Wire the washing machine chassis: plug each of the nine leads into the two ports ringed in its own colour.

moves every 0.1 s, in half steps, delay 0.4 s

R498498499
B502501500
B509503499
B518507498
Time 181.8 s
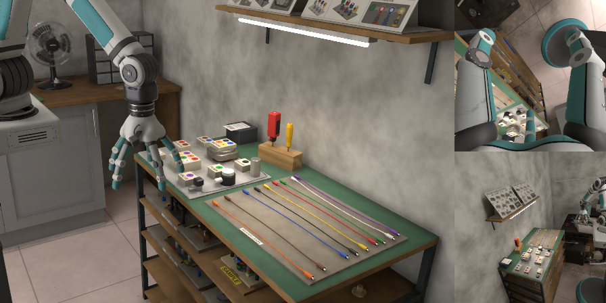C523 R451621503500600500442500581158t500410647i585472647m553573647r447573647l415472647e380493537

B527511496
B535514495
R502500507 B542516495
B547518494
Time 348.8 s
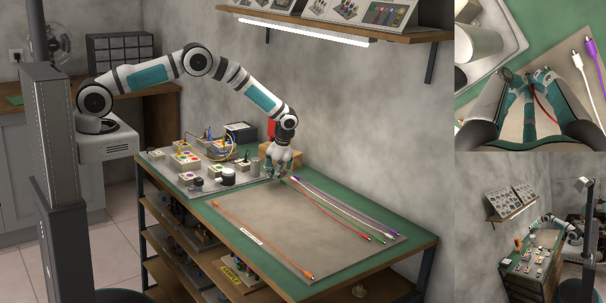C523 R550693657489598515556519419005t500491640i510496646m509508644r492508644l490496645e474576629

hold
hold
hold
R481466507497500497500t500518487i458515453m472469459r527469459l539515456
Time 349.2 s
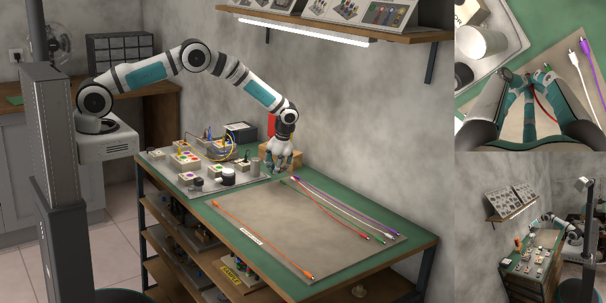C523 R550688657489598515556519419005t500491640i510496646m509508644r492508644l490496645e472573629

R460432514493502496500
R440404523489502494500
R426402527483504493500t500517487i458515452m472469458r528469458
R416408534480506490500
R404420539476506488500
R394438542475506486500
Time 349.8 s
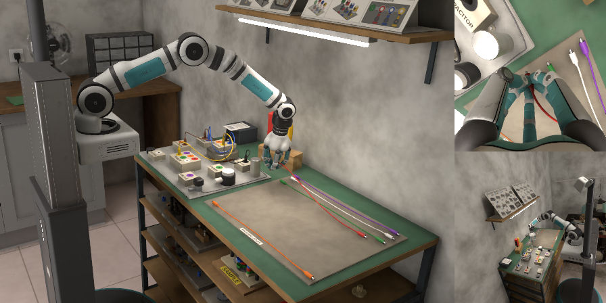C523 R547682659491599513556516419005t500491640i510496646m509508644r492508644l490496645e468565630

R387454544475506486500
R380474546475506486500
R379492545475506486500t500516488m471469457
R380508546475508486500
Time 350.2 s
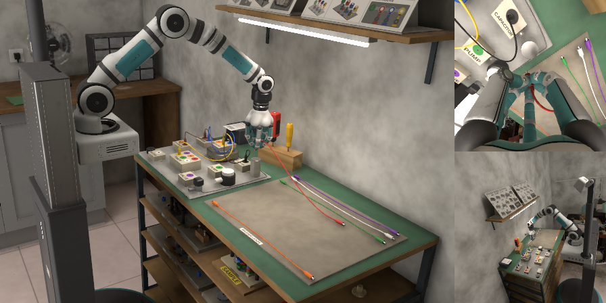C523 R529663665498600499554500416005t500491640i510496646m509508644r492508644l490496645e451544635

R382518547475508486500
R385534543477506486500t500516489i457515451r529469457
R393550539480506485500
R407568534483506488500
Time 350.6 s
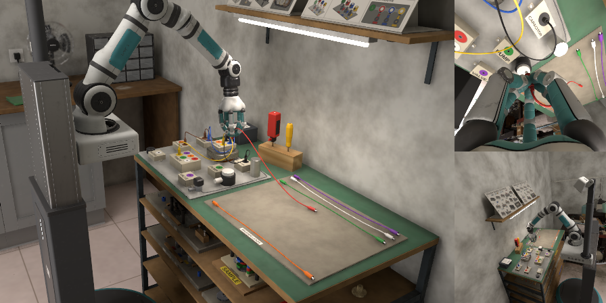C523 R505657674510598481549479415005t500491640i510496646m509508644r492508644l490496645e433533640

R424576528488504492500t500515489i458515451m470469456l540515455
R446568518493502496500
R465552510497502497500
R485528501t500521482i458514454m474468460r526468459l540514457
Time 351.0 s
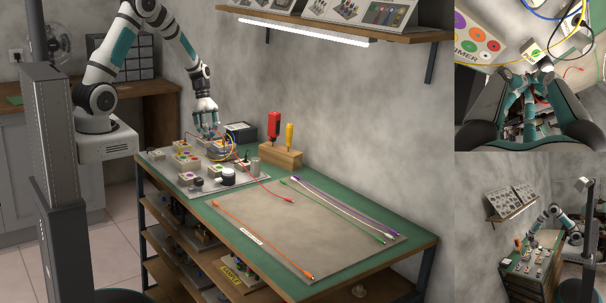C523 R481664684519591464541459419005t500491641i510496646m509508644r492508644l490496645e424534651

hold
R499498497
hold
hold
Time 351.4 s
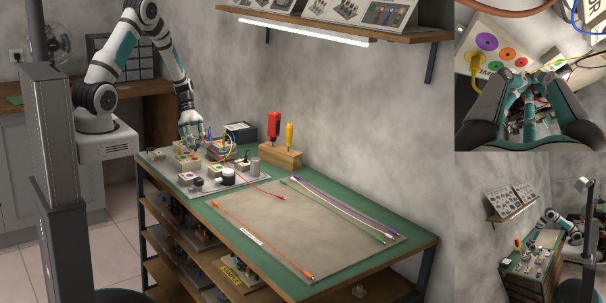C523 R469678688523587457538451421005t500491641i510496646m508508644r492508644l490496645e423541663

R501508496502500501500
R502516494504500501500
R502516494
R499510497
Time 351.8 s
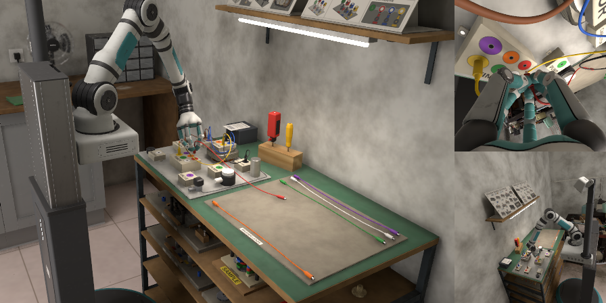C523 R468680688523587457537451421005t500491640i510496646m509508644r492508644l490496645e424542664

R499510497
R499510497
R501512498
R501516498
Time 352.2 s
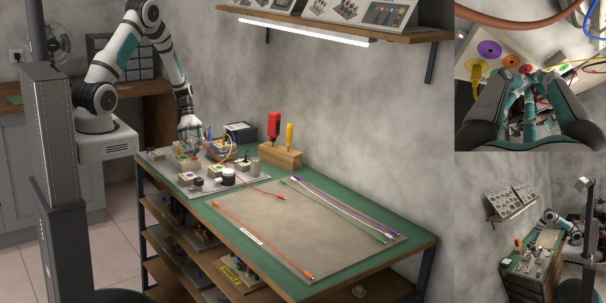C523 R469683688522588458538453420005t500491640i510496646m509508644r492508644l490496645e425543665

R499522496
R500522494
R502524492
R502528492
